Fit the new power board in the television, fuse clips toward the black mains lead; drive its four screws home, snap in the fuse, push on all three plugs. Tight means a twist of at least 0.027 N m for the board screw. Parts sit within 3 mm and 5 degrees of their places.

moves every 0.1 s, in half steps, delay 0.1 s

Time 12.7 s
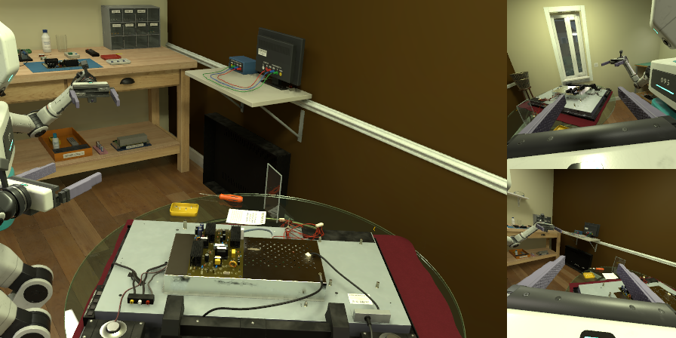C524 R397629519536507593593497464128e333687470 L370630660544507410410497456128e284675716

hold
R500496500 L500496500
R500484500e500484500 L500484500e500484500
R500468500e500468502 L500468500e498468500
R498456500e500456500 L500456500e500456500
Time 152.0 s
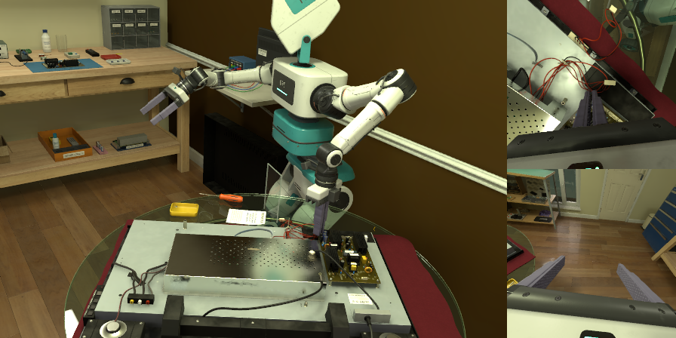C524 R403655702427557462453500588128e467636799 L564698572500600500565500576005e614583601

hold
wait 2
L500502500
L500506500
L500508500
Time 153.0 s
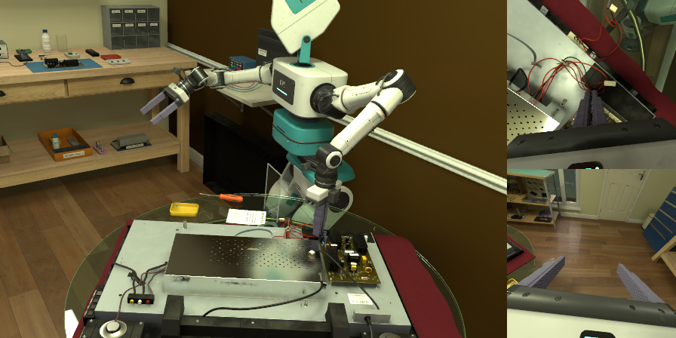C524 R403655702427557462453500588128e467636799 L564699572500600500565500576005e614584600

L500500500
L500496500
L500492500
L500490500
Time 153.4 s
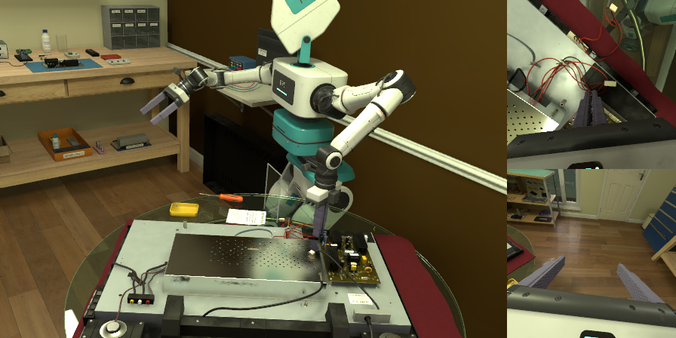C524 R403655702427557462453500588128e467636799 L564699572500600500565500576005e614584600

hold
hold
hold
hold
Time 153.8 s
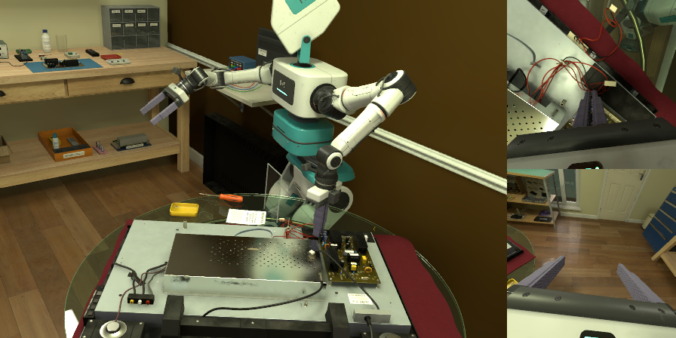C524 R403655702427557462453500588128e467636799 L564699572500600501565500576005e614584601

L500492498
hold
hold
hold
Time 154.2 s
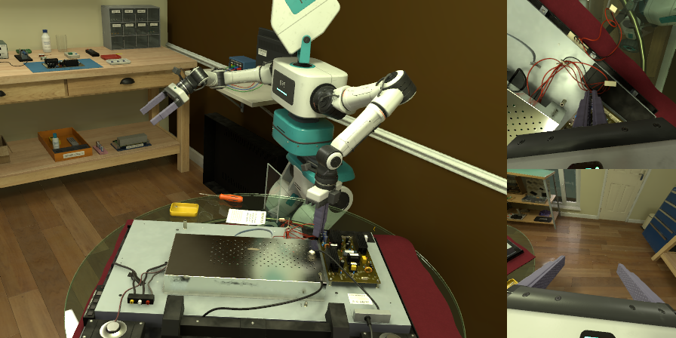C524 R403655702427557462453500588128e467636799 L564699572500600501565500576005e614584600

L500496498
L500498498
hold
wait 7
L500500498
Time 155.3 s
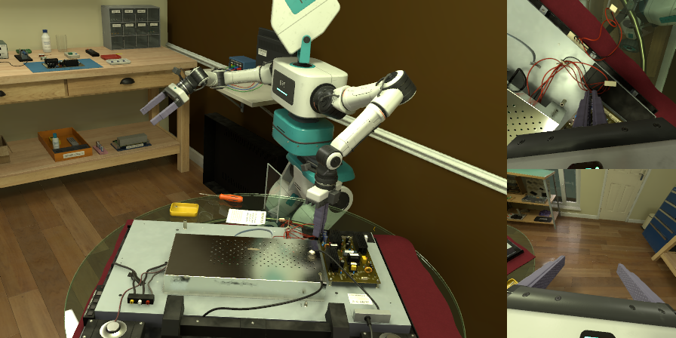C524 R403655702427557462453500588128e467636799 L564699572500600501565500576005e614584600

L500502498
L500504498
hold
L500506498
hold
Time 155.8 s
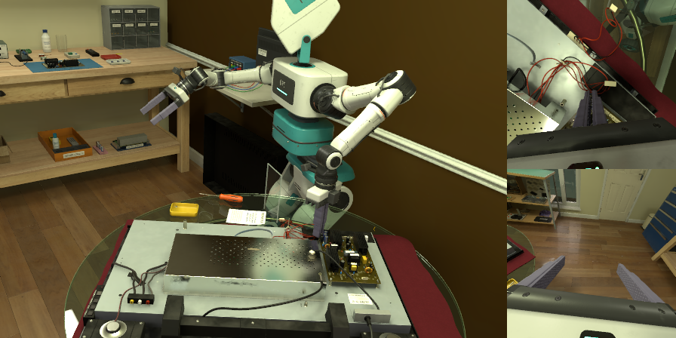C524 R403655702427557462453500588128e467636799 L564699572500600500565500576005e614584600

hold
L500504498500508500500
L500504500500518500500
L500504500498524500500
L502504500498530500500
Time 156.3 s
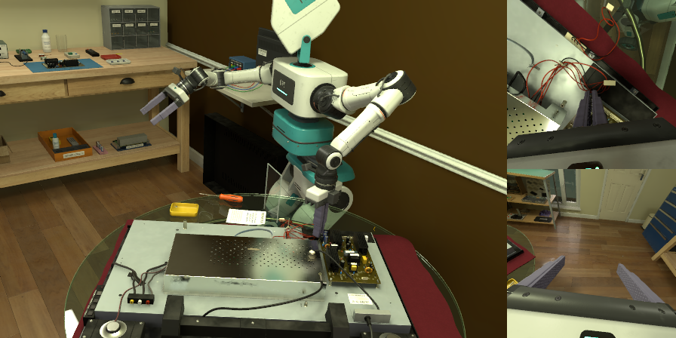C524 R403655702427557462453500588128e467636799 L564699572500600500571500570005e614584600

L502504500500532500500
L502504500500532500500
L502504500500530500500
L500504500500526502500
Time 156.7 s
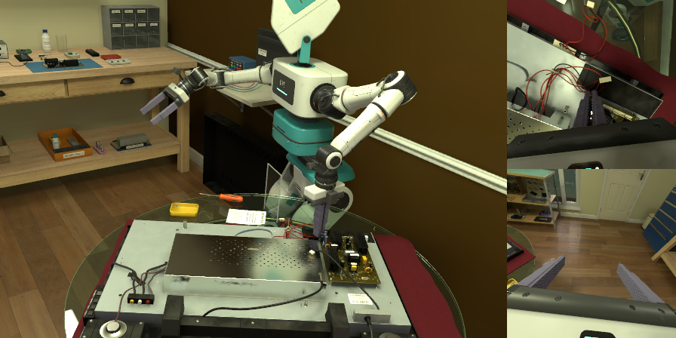C524 R403655702427557462453500588128e467636799 L564699572500600500586500552005e615584601

L500504500500520500500
L500504500500514500500
hold
hold
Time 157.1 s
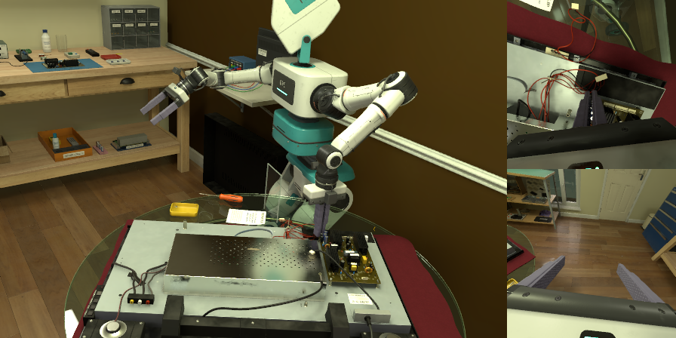C524 R403655702427557462453500588128e467636799 L564699573500600500592500540005e616585601

hold
L500500500
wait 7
L500500500500500500510
L500502500500500500503
L498502500500500500506
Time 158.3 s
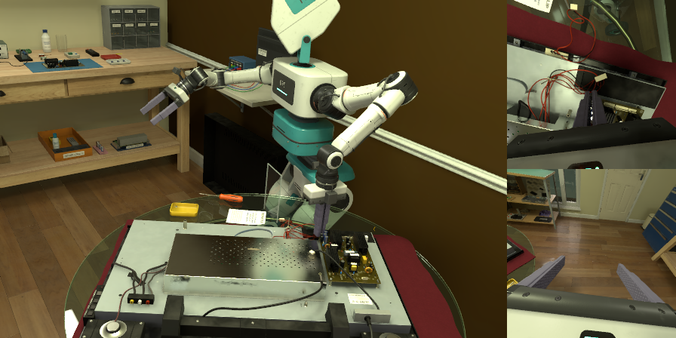C524 R403655702427557462453500588128e467636799 L564699573500600500592500540005e616585601

hold
hold
hold
hold
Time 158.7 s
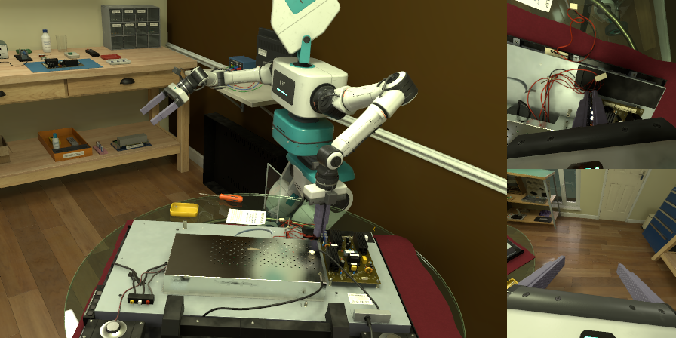C524 R403655702427557462453500588128e467636799 L564699572500600500592500540011e616585601

hold
hold
hold
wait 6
L500478500
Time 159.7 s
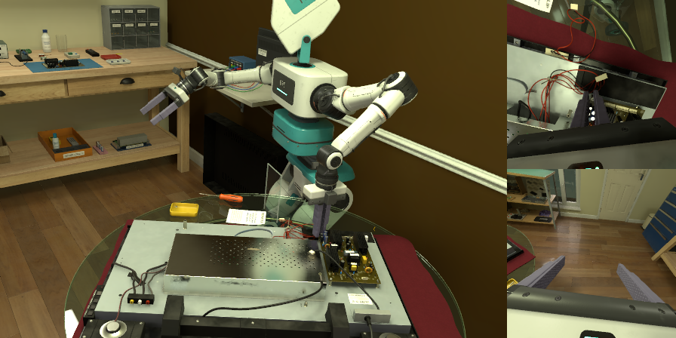C524 R403655702427557462453500588128e467636799 L564699573500600500592500540011e616585601

L498456500
L488444497495502503500
L475444492489502503504
L452460486478504505500
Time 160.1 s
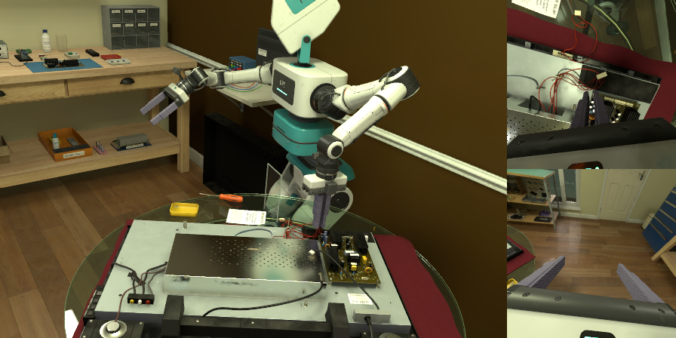C524 R403655702427557462453500588128e467636799 L561688572498600496592503539011e618580605

L433480481471506509500
L422488481468506513500
L418490483467506515500
L412488488469508517500
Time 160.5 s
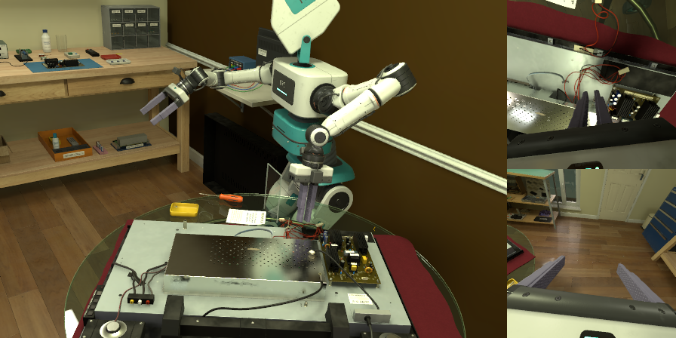C524 R403655702427557462453500588128e467636799 L545685568490596473593519532015e613579603

L405488493470510519500
L397488499472510522500
L394488504476510521495
L392490512483512520500
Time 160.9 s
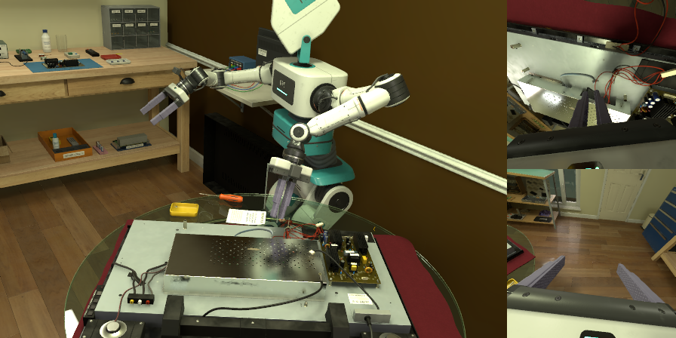C524 R403655702427557462453500588128e467636799 L523682568473586456590538520015e608590594

L394496521487512519500
L403498525492512516500
L418498525497510514500
L421498528501508511500e462660495
